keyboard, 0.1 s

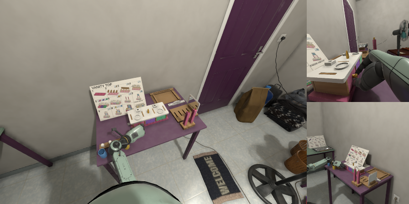R -107 753 524, 6 62 78, 92 -34 20, 4, tips 19 40 148, 21 71 150, 8 54 75, -14 51 67. Base. Head -23 43. Camera 805, 0 69 73, 100 0 0

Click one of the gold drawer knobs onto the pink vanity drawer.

> w1 x4
